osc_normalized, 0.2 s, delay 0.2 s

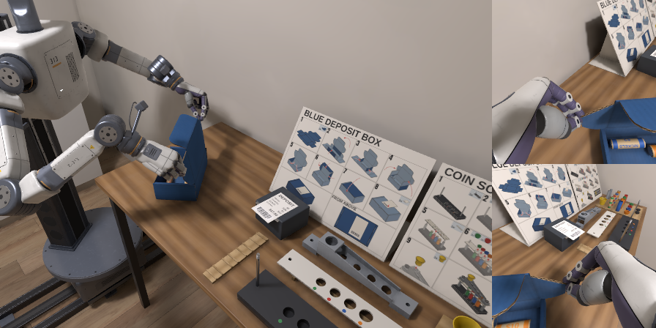R 604 -283 946, 25 44 -86, 92 -39 7, 0, tips 14 40 124, 24 47 125, 7 49 125, -10 41 60, -22 40 55. L 579 38 945, 24 -45 -86, -93 -35 -8, 0, tips 15 -45 123, 23 -52 125, 7 -51 125, -10 -41 60, -22 -40 54. Base. Camera 914 -1066 1553, -12 80 -58, 99 15 0

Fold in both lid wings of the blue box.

[-0.036, 0.067, 0.002, -0.005, 0.003, 0.095, 1.00, 0.010, 0.078, -0.054, -0.014, -0.042, -0.026, -0.008, -0.037, -0.029, 0.000, 0.006, -0.015, -0.003, 0.007, -0.012, -0.025, -0.067, 0.000, 0.002, 0.000, -0.029, 1.00, 0.000, 0.000, 0.000, 0.000, 0.000, 0.000, 0.000, 0.000, 0.000, 0.000, -0.005, -0.010, -0.001, -0.004, -0.007, 0.000, 0.000, 0.000]
